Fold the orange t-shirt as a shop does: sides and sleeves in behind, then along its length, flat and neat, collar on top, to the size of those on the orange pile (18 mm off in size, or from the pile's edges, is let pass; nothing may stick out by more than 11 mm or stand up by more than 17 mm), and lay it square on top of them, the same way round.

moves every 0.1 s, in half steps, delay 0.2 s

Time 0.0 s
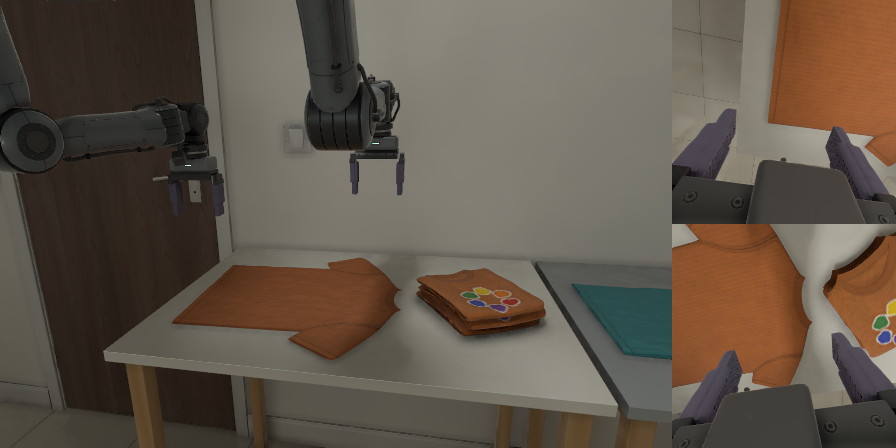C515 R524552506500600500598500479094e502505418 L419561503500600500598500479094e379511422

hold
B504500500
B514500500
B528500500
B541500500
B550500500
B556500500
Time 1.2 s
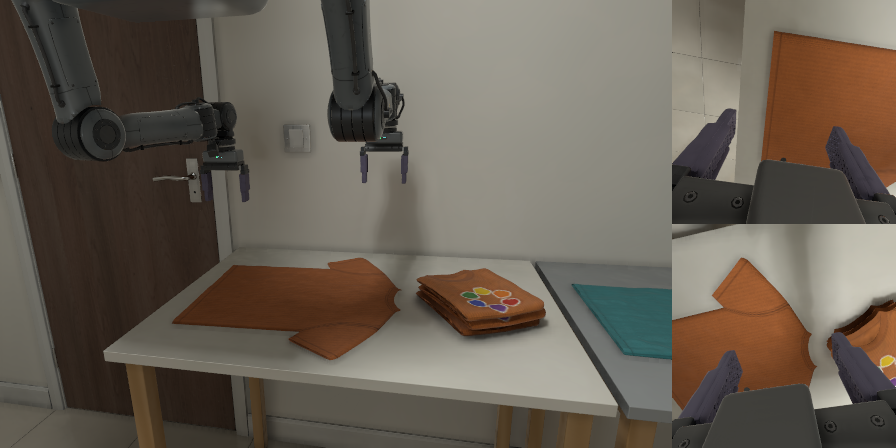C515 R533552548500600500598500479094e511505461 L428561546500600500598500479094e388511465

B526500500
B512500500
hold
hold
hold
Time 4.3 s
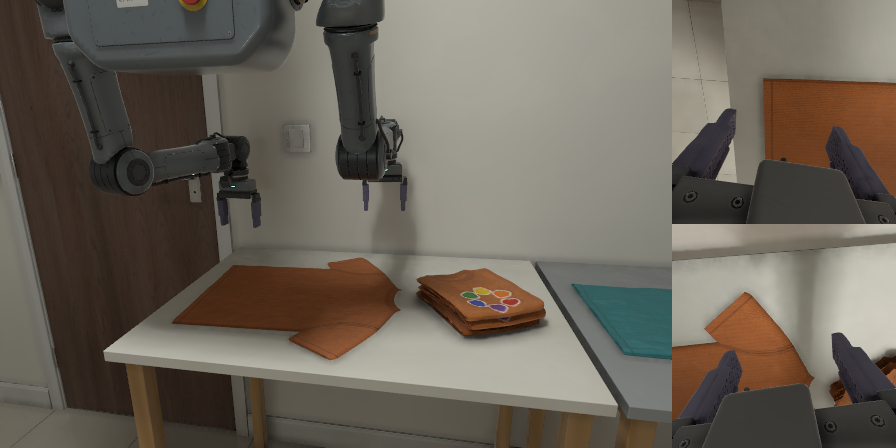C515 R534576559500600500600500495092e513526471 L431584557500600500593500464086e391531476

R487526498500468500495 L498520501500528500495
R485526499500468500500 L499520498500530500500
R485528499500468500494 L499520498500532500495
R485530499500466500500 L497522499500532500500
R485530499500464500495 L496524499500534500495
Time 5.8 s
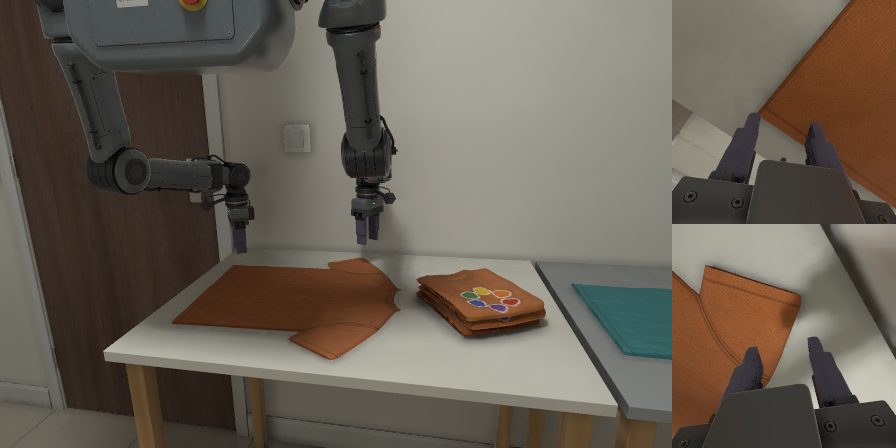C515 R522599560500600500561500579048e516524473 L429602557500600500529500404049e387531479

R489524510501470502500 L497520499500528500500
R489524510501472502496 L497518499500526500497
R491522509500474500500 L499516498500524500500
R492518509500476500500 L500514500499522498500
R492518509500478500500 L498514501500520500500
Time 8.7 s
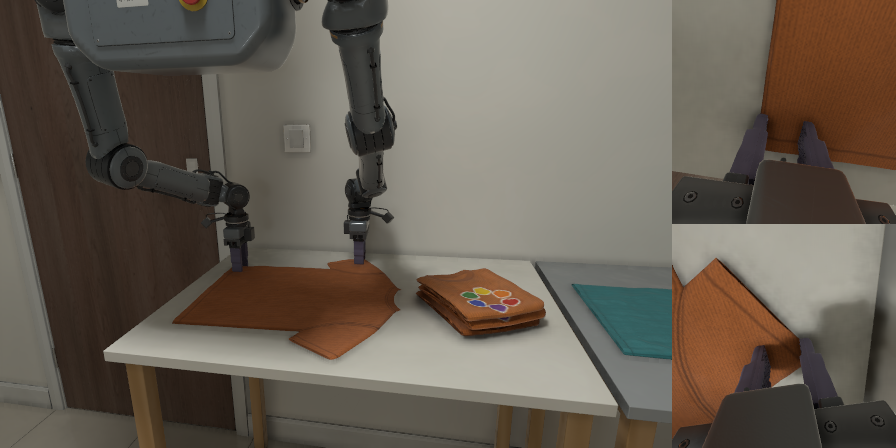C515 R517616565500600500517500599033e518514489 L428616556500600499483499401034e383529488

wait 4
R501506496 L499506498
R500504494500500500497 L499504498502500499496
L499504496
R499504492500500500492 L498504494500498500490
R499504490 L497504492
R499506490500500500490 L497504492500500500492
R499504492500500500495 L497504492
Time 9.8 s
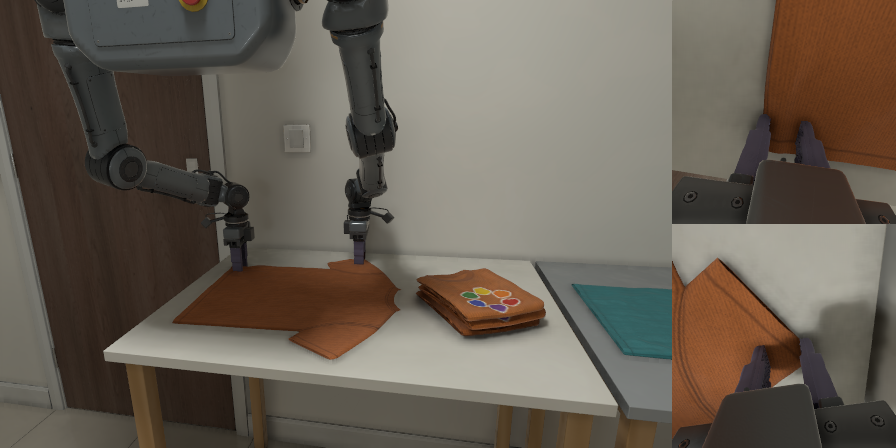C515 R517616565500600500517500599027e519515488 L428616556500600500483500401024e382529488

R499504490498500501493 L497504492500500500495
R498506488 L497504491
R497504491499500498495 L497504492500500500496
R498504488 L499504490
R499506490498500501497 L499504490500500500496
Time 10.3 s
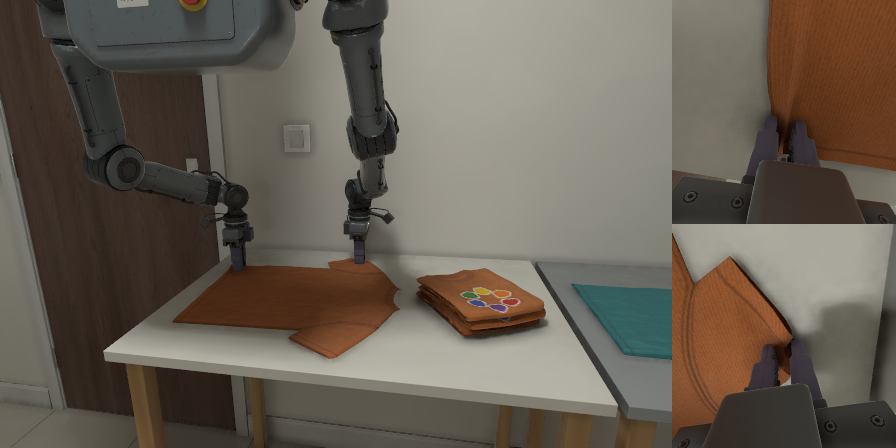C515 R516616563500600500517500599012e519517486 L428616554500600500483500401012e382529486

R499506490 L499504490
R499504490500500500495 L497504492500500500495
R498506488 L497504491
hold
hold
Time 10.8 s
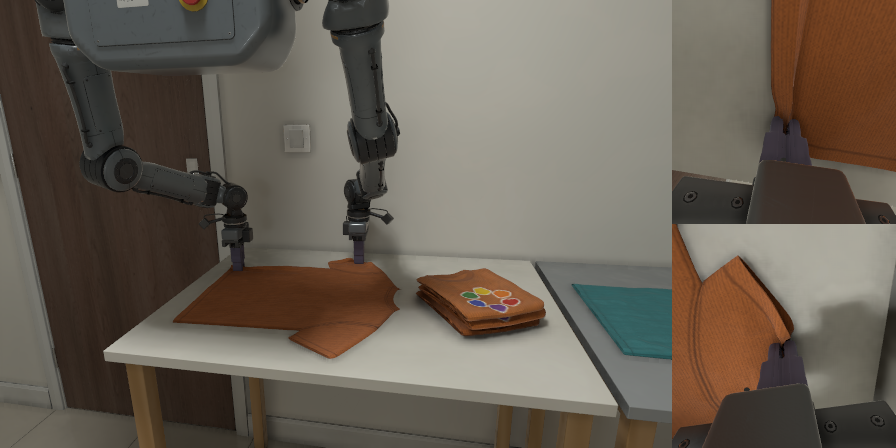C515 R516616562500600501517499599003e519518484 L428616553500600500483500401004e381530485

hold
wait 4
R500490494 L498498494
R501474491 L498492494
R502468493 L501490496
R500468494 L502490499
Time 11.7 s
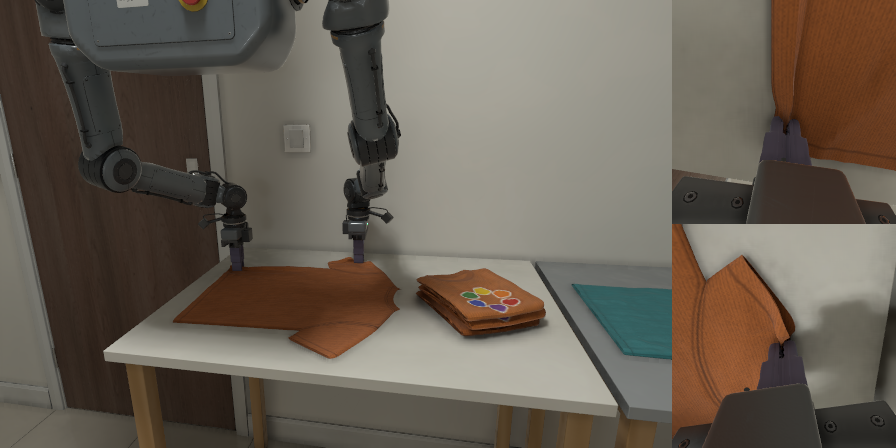C515 R516613561500600500517500599003e520519481 L427615552500600500483500401004e381530484

R497468492502500499500 L502490499502500499500
R497470486504500499500 L499490496506500498500
R496470482506500500500 L497492492508500499500
R496472482508500499500 L498492494510500499500
R498472482510500499500 L499492496510500499500
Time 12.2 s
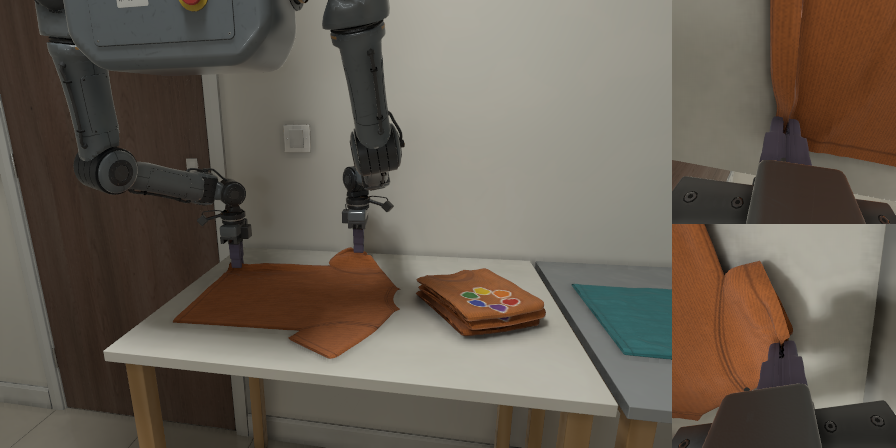C515 R515604558501600504517496599003e520524472 L427612551500600503483504401004e378530481

R497474480510500499500 L497492492509500497500
R496476476509500497500 L497492492509500497500
R494476475509500497500 L499492492510500499500
R494476475510500499500 L499494492510500499500
R495478472508500499500 L499494492510500499500
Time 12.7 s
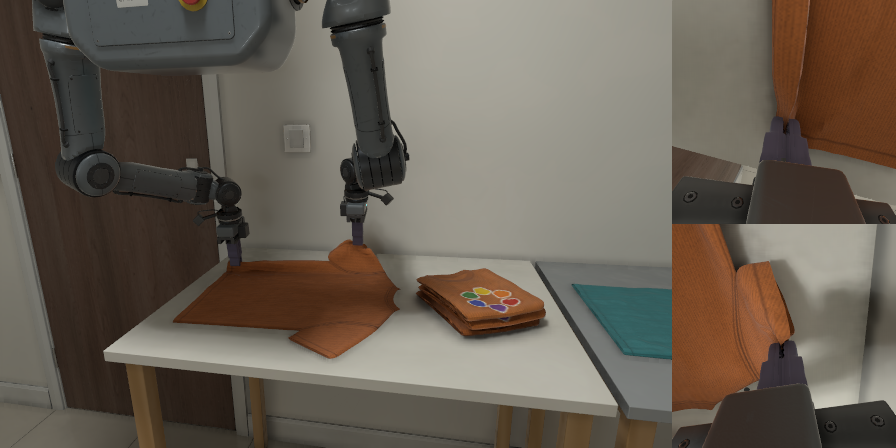C515 R514597552503599513516486598003e521528459 L427610549502599513483513402004e371530477

R494480468508500499500 L497492491510500499500
R494482468510500499500 L497492491509500497500
R495484466510500499500 L499494490509500497500
R495484466510500499500 L499496490510500499500
R493486466509500497500 L497496491510500499500
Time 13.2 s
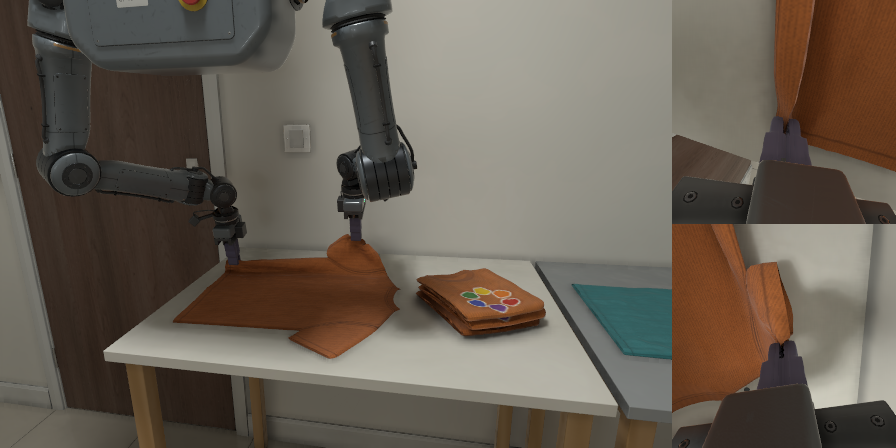C515 R513591544504598521516478596003e522530448 L426608547504598521484522404004e364529476

R492490465509500497500e524494446 L498494488510500499500
R494492462510500499500e528490446 L498496488510500499500
R493492460510500499500 L498498488509500497500
R494492462510500499500 L499496490509500497500
R494496462510500499500 L498496488510500499500
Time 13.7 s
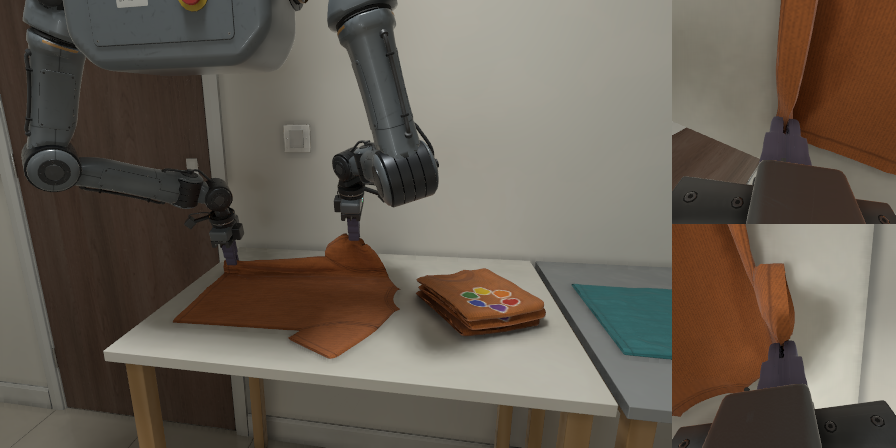C515 R511588534505595531516469594003e528529433 L426607544505595530484531406004e356526476

R492498463510500499500 L498498488512500498500
R492500463510500499500 L498500488510500499500
R492502463510500499500 L499498490510500499500
R494504462510500499500 L499498490509500497500
R494506462510500499500 L496500489509500497500
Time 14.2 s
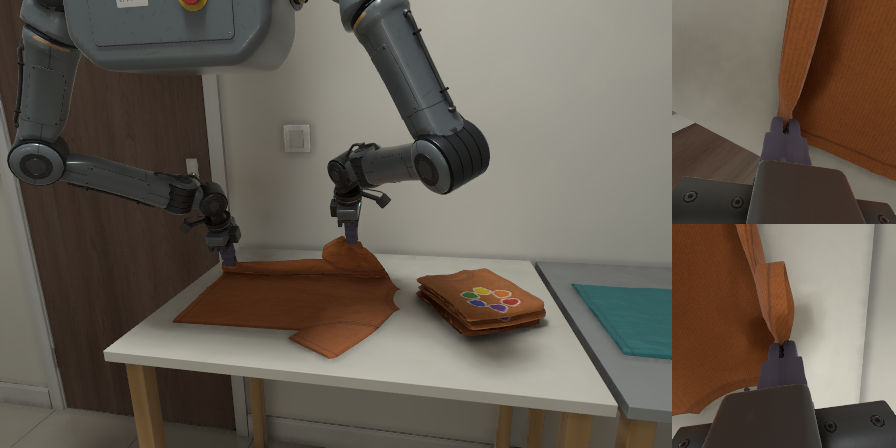C515 R509587522507591541516459590003e548519422 L426606540507591540485541410004e348522478

R494508464508500497500 L496502489510500499500
R497504480506500498500
hold
hold
R500500500 L500500500
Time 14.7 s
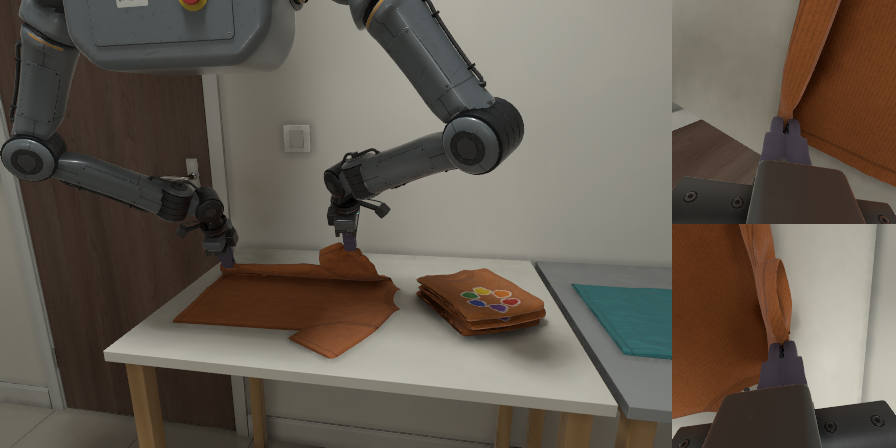C515 R508588515508588546515453587003e556513421 L425606538508589546485546413004e346521480

hold
hold
hold
L499500498
hold
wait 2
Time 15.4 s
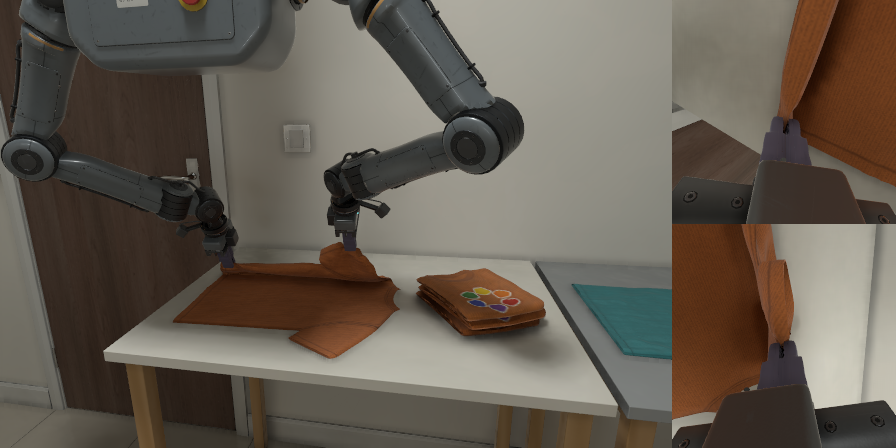C515 R508588515508588546515453587003e556513421 L425606538508589546485546413004e346521480

hold
R496506487504500499500 L501500496506500498500
R492512471508500499500 L499502492510500499500
R494514462510500499500 L496504489510500499500
R497514465509500497500 L498504488510500499500
R494516470509500497500 L497504491510500499500
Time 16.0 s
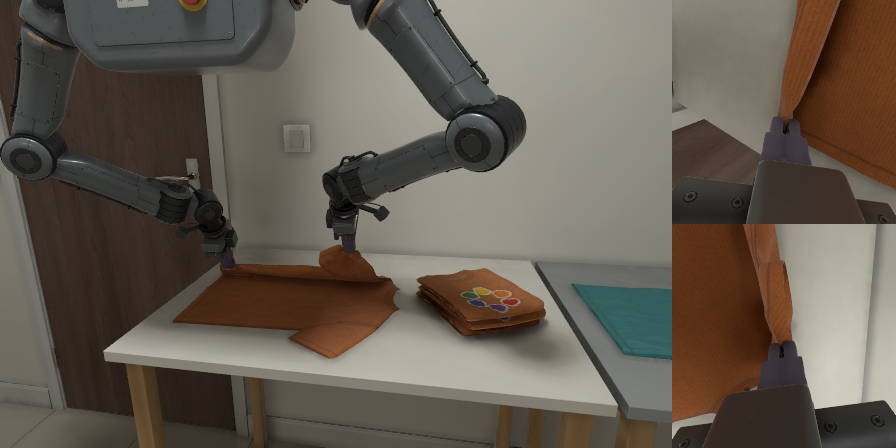C515 R507590511508587549515450585003e558511419 L425607537508586550485550415004e345521480

R494518470510500499500 L499504492510500499500
R495520472510500499500 L499504492510500499500
R496522474509500497500 L499504492509500497500
R494524477509500497500 L497506492509500497500
R494526477510500499500 L497506492510500499500
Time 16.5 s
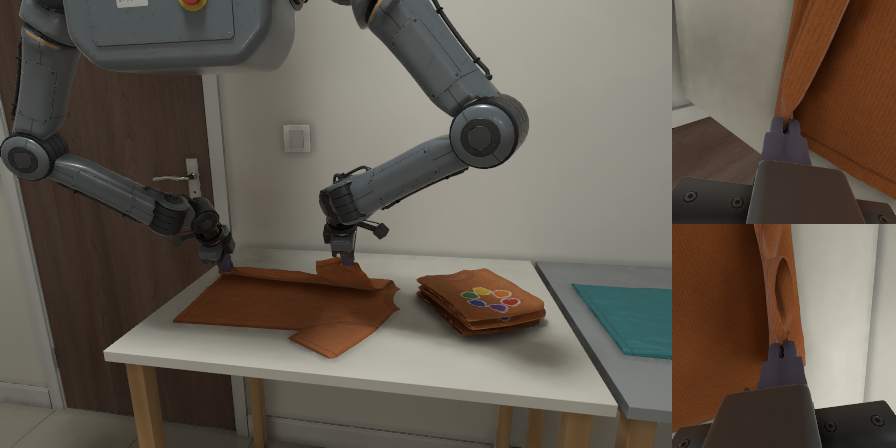C515 R506595503510581557514442580003e556511415 L425608534509581557486558420004e346521480

R497526480510500499500 L500506494510500499500
R497526484510500499500 L500508494510500499500
R495528485510500499500 L497508497510500499500
R497530486509500497500 L499508496510500499500
R499530490509500497500 L501508496510500499500
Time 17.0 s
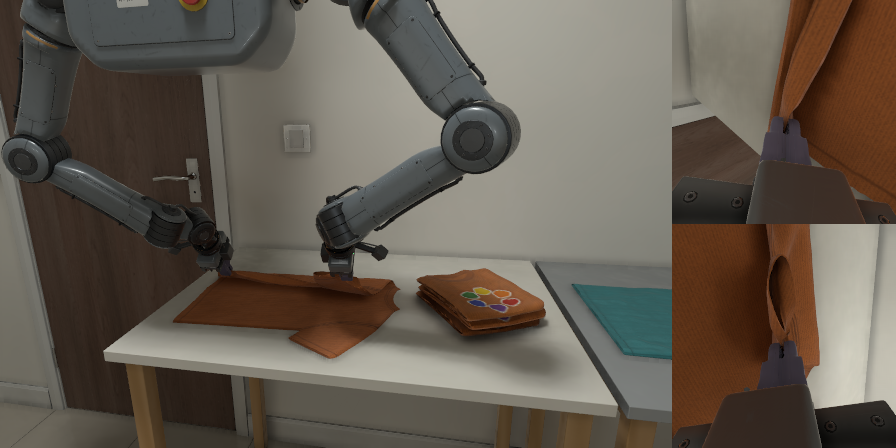C515 R505602497511575565513434574003e551514412 L424610532511575565487566426004e348523478

R499530492508500499500 L499508498508500497500
R498530494 L499508498506500498500
R499528498 L500508500
R500518500
hold
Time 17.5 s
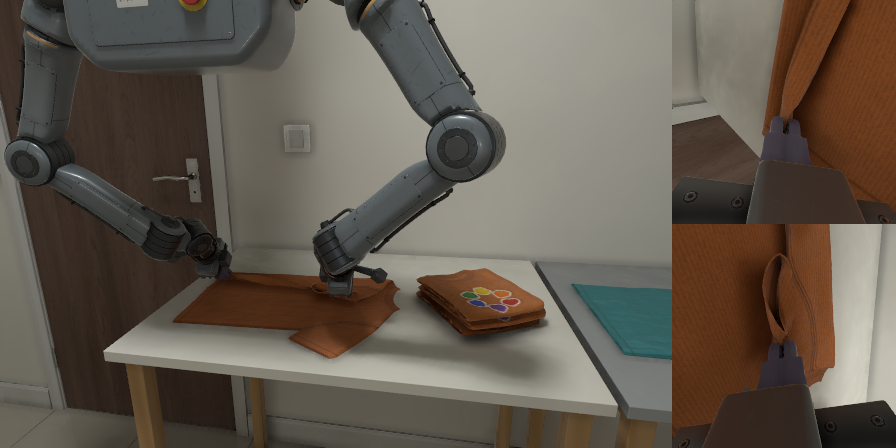C515 R505611495512571570512429570003e546517412 L424612531512571570488571430004e351524476

L500500500
hold
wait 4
R501498502500500500511 L501498502498500501510
hold
R501496504 L499496504
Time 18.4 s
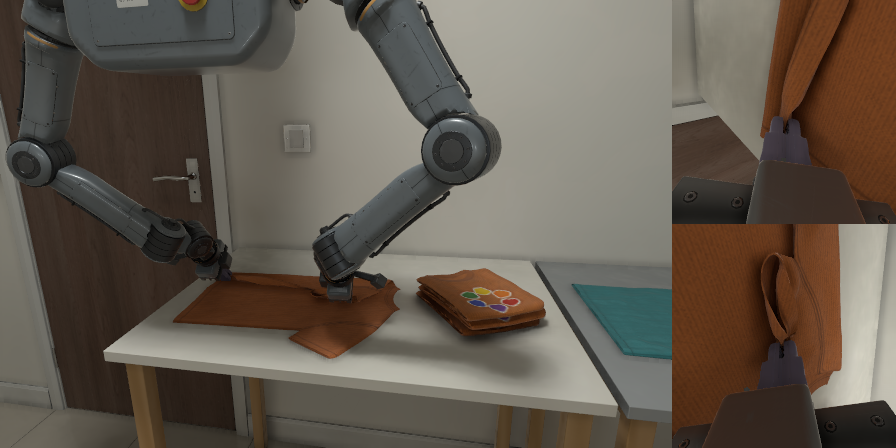C515 R505612495511571570512430570003e546517412 L424612532512571570488571430004e351524476

R501496504 L499496504
hold
hold
R500498494 L500498494
R498498488 L498498488
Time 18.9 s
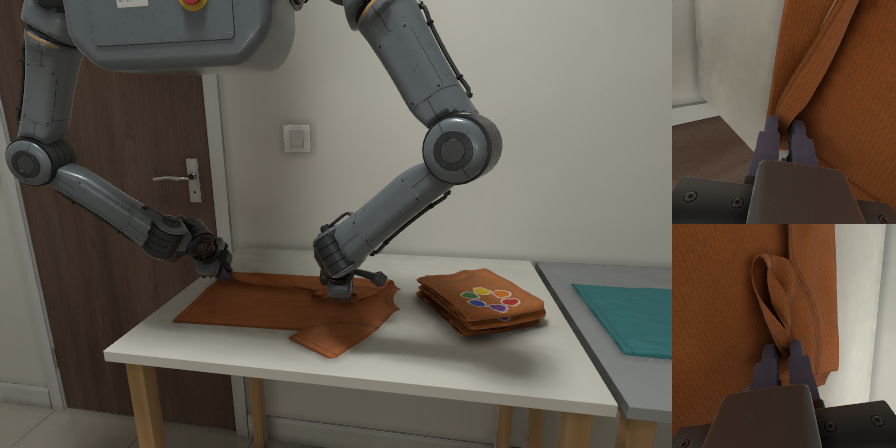C515 R505611495511571570512429570014e546517412 L424612533512571569488570430014e350524477

R497500486 L497500486
R496500489 L498500488
R498498494 L500498494
hold
hold
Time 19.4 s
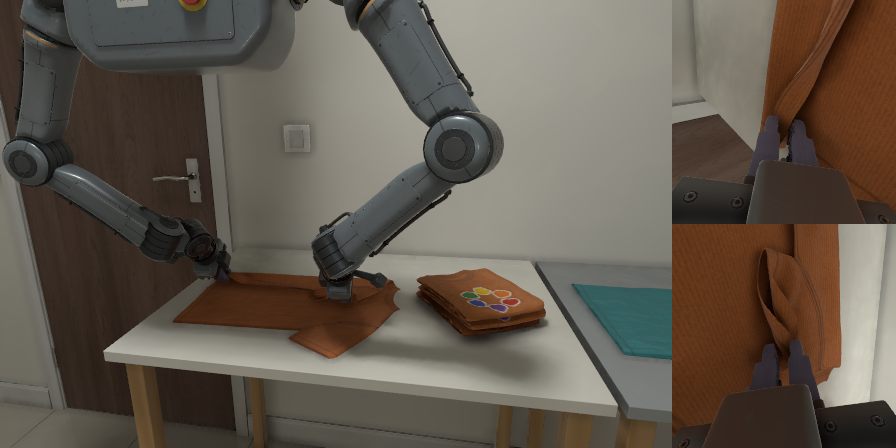C515 R504611493511571570512430570014e546516411 L424611530512571569488570430014e350524475

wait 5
R500500494 L498500494
R498500488 L498498488
R497498486 L497498486
R497498486 L497498486
R498498488 L498498488
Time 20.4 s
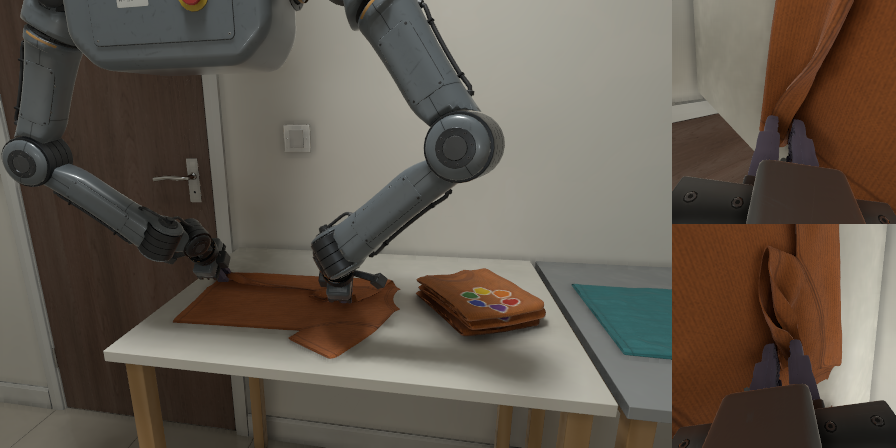C515 R504611491511571570512430570014e546516410 L423611528512571569488570430014e350524474

R498498488 L498500488
R497498486 L498500488
R497498486 L497498486
R496492482 L496490482
R496484480 L496484480
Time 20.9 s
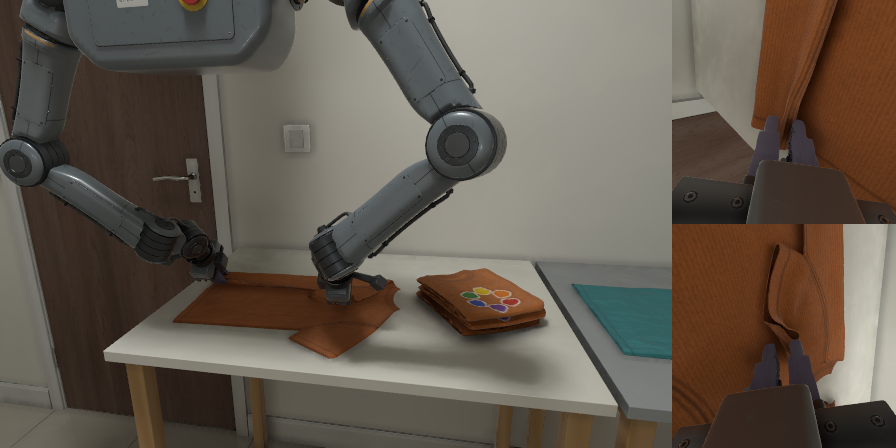C515 R504610487511571570512430570014e546515408 L423610525512571569488570430014e349524473

R495482478 L495482478
R497482478 L495482478
R497482478 L495482478e493498498
R496482480 L497484480
R498490488 L498490488
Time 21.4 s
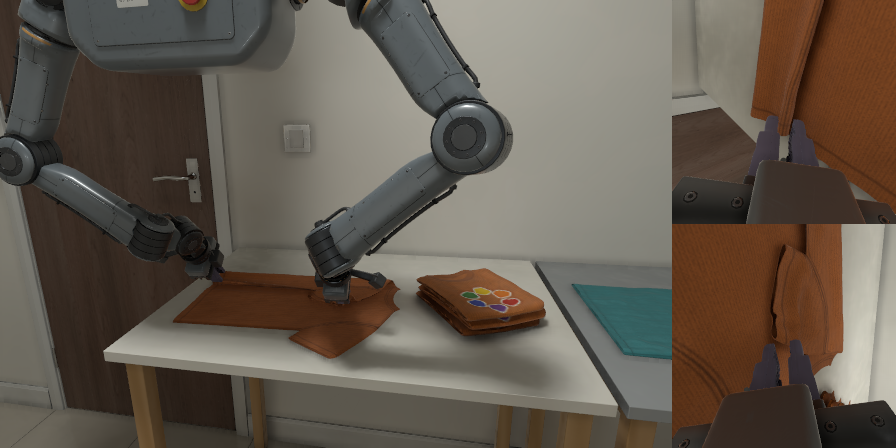C515 R503606482511571569512430570014e548512404 L422606519512571569488570430014e346523471

hold
hold
hold
R503498516 L499498492496500501500
R509494533 L497498484492500501503
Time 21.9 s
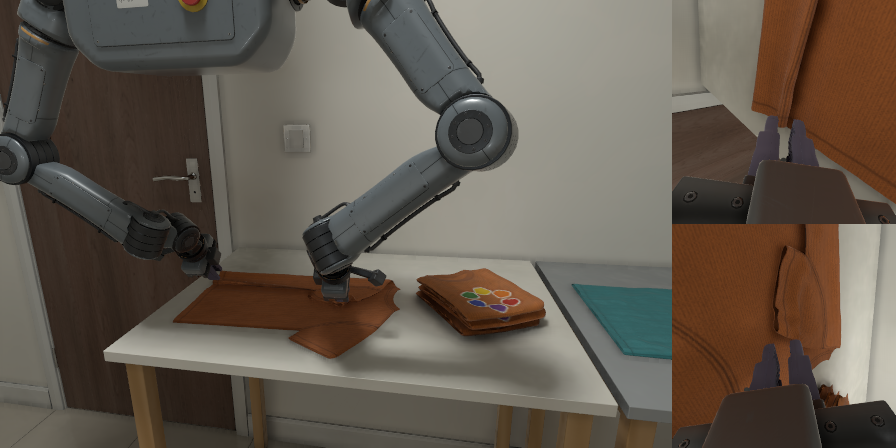C515 R502604479511571570512430570014e548511403 L421604517512571569488570430014e346522470

R511494547 L496498482488500502500
R513498551 L496498480486500503504
R514502554 L494498477486500503500
R515508552e504510532 L493498473484500503500
R511510547e504510530 L492500471482500504500
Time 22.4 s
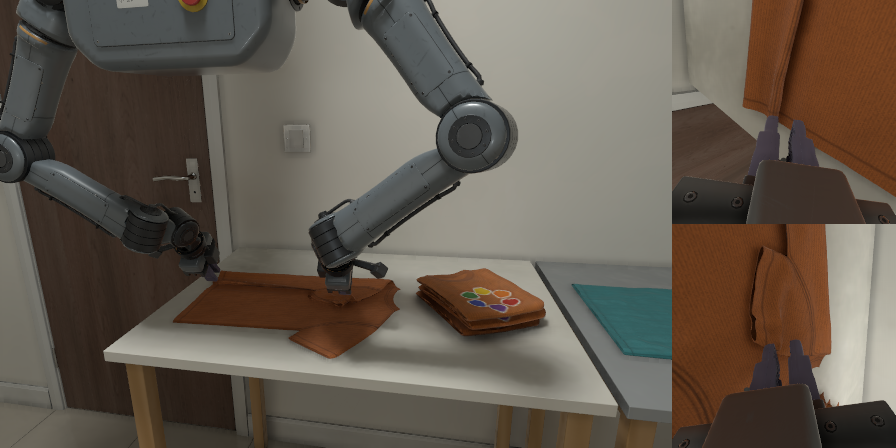C515 R505603490512571570512429570014e550513409 L420604512511578562487563423018e343521470

R508512535 L492500471482500504504
R503514516 L494502468480500504500
R501520497 L492502465480500503500
R497520486 L492502465480500503500
R494518483 L493504466480500504504
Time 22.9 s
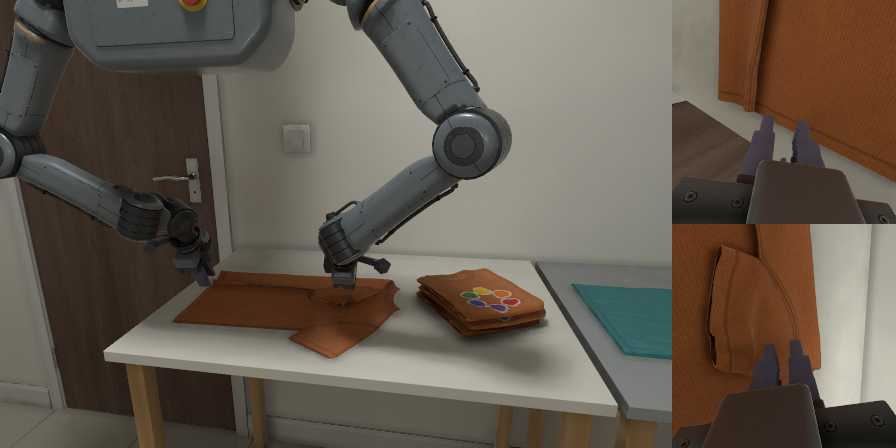C515 R507607499512571570512429570014e549515413 L419604503508588548485548414022e339518469

R496516480 L493506466480500504500
R497512480 L493506466478500503500
R493508479 L492506465478500503500
R494506481 L493506466480500503504
R496504482 L494508468480500504500
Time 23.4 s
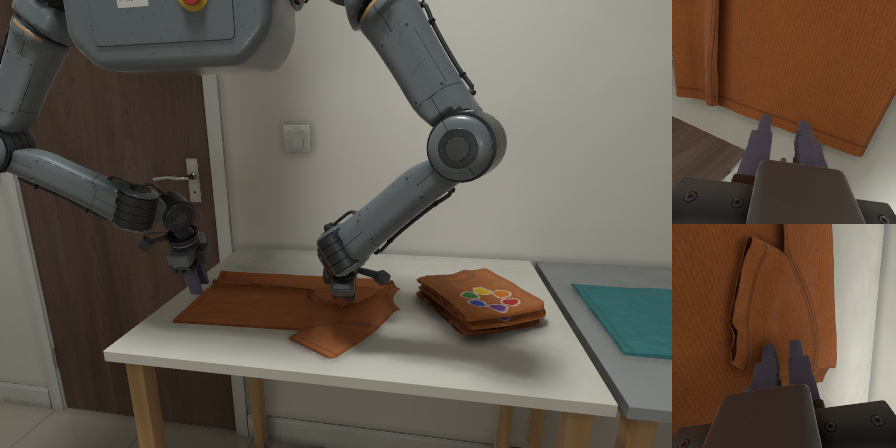C515 R506611494511571570512430570014e547516412 L417605494505595529484530406026e335516466

R494500483 L494508468480500504500
R496492487 L496508470482500502500
R498484488 L494508470484500501503
R499474484 L496508474486500503500
R496464476 L496508476486500503500
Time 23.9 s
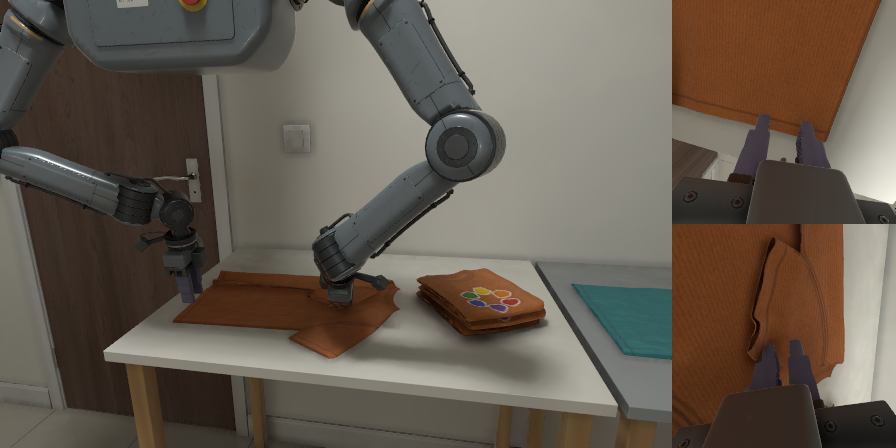C515 R505610490511571570512430570014e547515409 L415607485502599512483512402033e335515455

R494462462 L496508480486500503500
R491468454 L496508482490500501500
R494482470 L497504491494500502500
R497494492
L501500502
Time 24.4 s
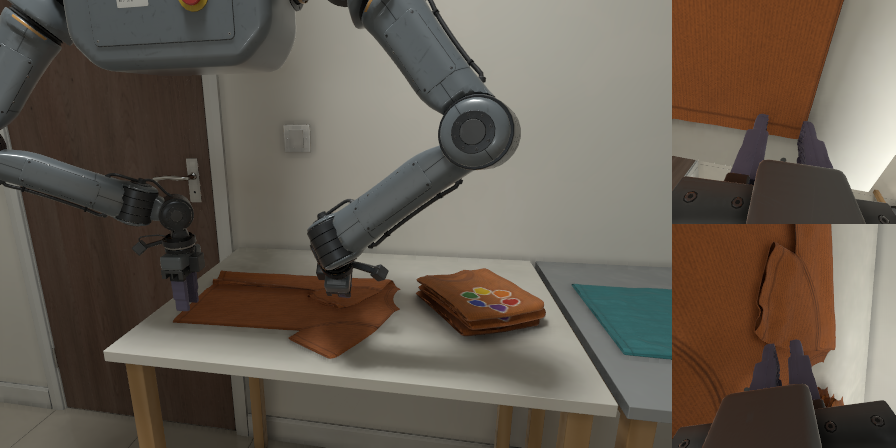C515 R503602481511571569512430570014e550510404 L414609479500600500483500401033e339516445

hold
R499502498500500500503
R498502488494500500500
R494504475486500503504
R492504465480500504500 L500500500
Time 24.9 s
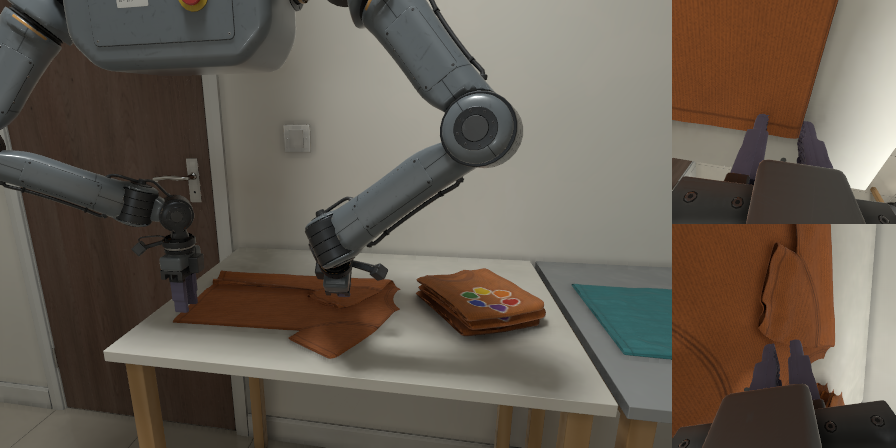C515 R503601480511571570512430570014e550510404 L414609479500600500483500401033e339516445

R492506458476500504507
R489508455474500504500
R489510453472500505503
R490512451470500506500e518488504
R489512447468500506503
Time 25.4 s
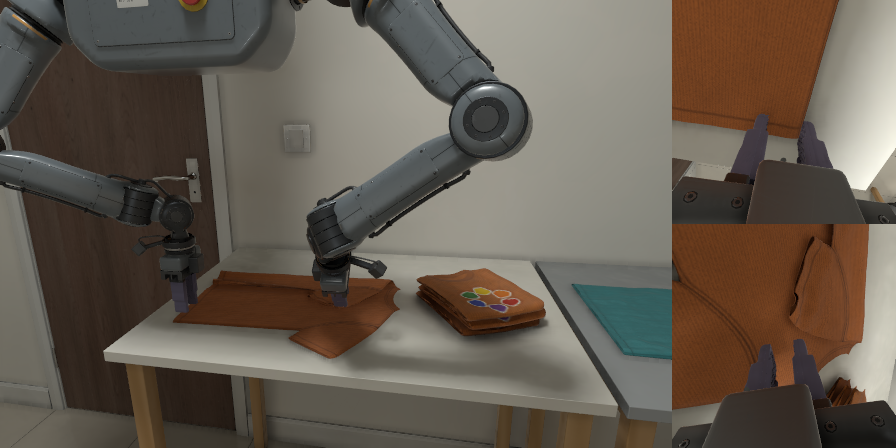C515 R501603471509583555514445582021e553507402 L414609479500600500483500401033e339516445

R489514447468500506500
R486514446470500506503
R487514448470500506500
R489516449470500506500
R491516454474500504500
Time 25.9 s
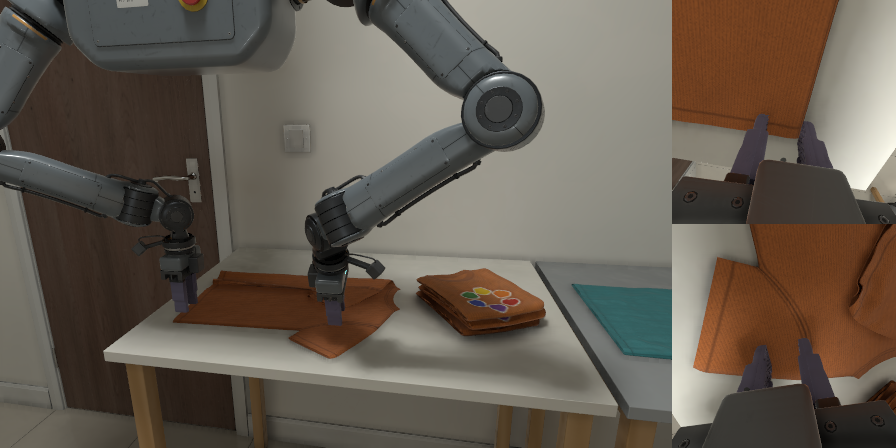C515 R498607454504597526516474595030e557504402 L414609479500600500483500401033e339516445

R491514459476500504504
R490512463478500505500
R492510471482500504500
R496506482
R498502494496500501500
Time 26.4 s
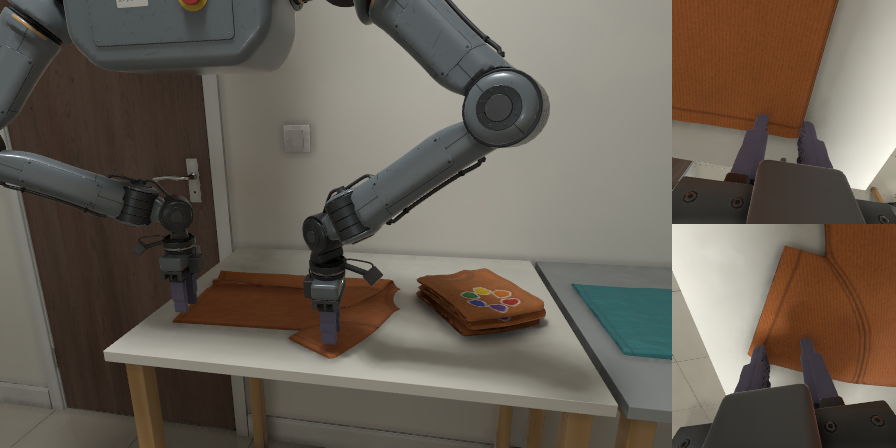C515 R495611443501600503517497599034e556503400 L414609479500600500483500401033e339516446

hold
hold
R500504500 L500506500
R500508500 L500512500
R501512502 L500516500
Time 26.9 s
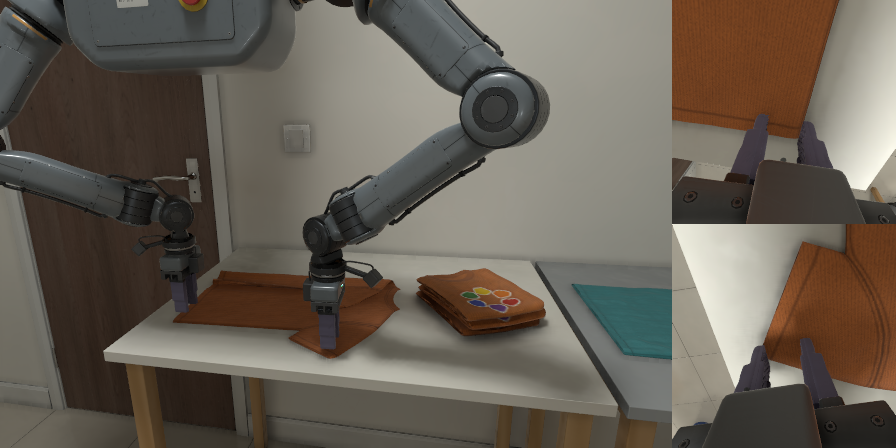C515 R495611441500600500517500599034e556504400 L414610479500600500483500401033e339516446

R501512502 L499518498
R501514502 L499518498
R500514500 L500518500
R500512500 L500516500
R500508500 L500512500
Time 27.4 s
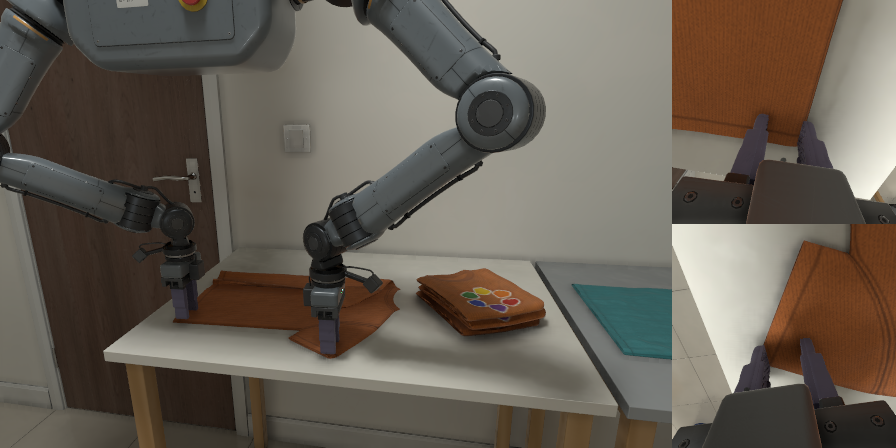C515 R495615441500600500517500599034e554505400 L414614479500600500483500401033e341517447

R500504500 L500508500
R500504500500500500496 L500504500500500500497
R501504502 L501504502
R502504506500500500490 L501504504500500500492
R502504506 L500504506
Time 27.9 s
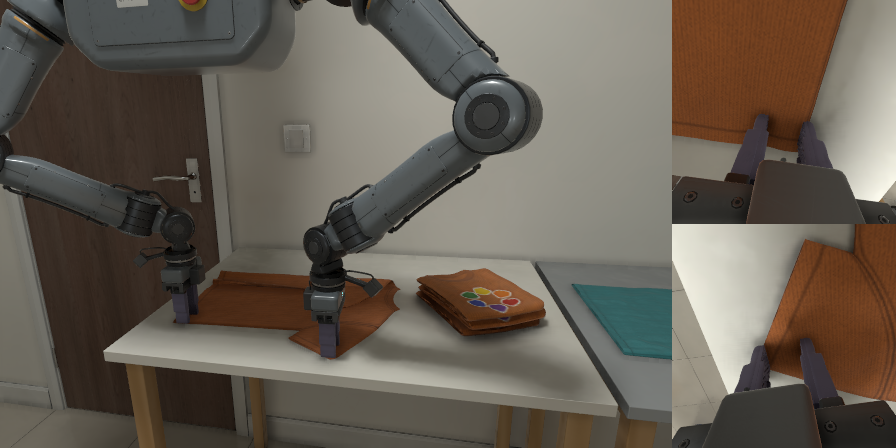C515 R495616441500600500517500599034e554505400 L414616479500600500483500401033e341518447

R502504506500500500497 L500504506498500501493
R503504508 L500504506
R503504508500500500495 L499504504500500500496
R503504508 L500504506
R502504506500500500495 L500504506500500500495
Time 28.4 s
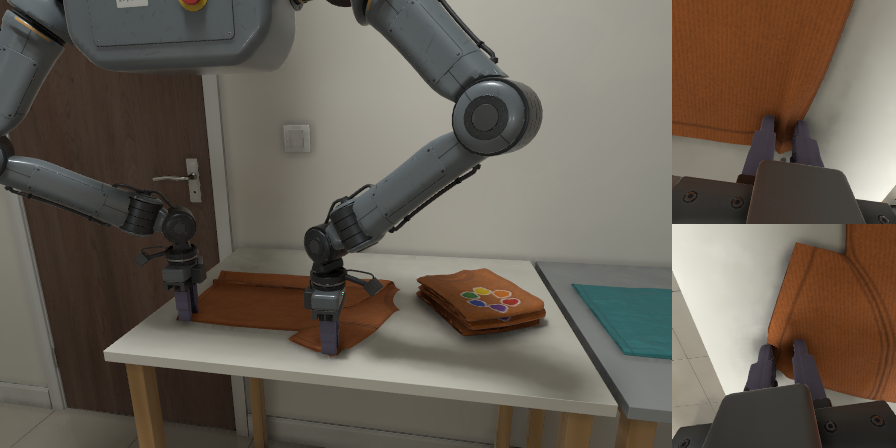C515 R495616443500600500517500599016e553506401 L414616481500600500483500401017e342518447

R503504508 L501504508
R503504508501500497497 L500504506500500500497
R503504509 L501504508
R503504508500500500495 L501504508500500500495
R503504508
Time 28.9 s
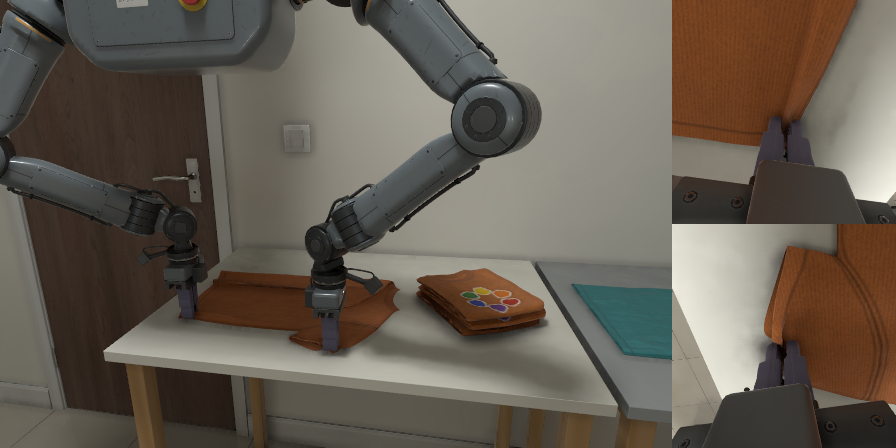C515 R496616444500600500516500599007e553506401 L414616482500600500483500401008e343518447

L499504504
hold
hold
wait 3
Re509502514
Re524502534
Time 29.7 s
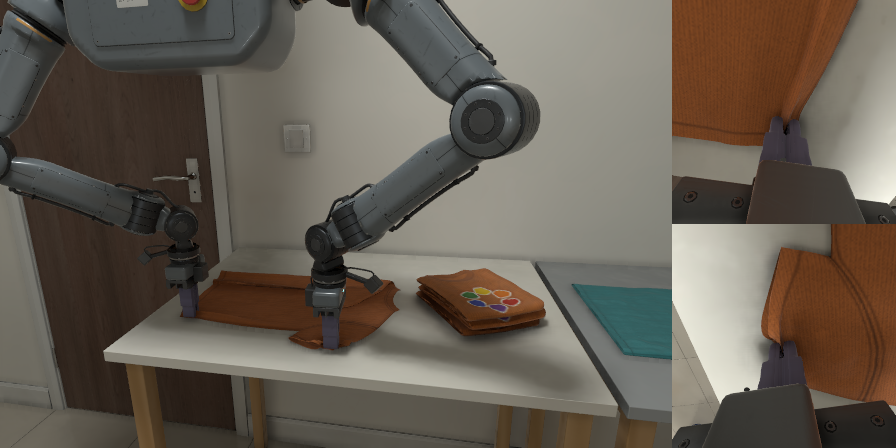C515 R496616445500600500516500599002e553507401 L415616483500600500483500401004e343519447

R501504504e531502549
Re530500553
Re528500552
Re525500551
Re522500552
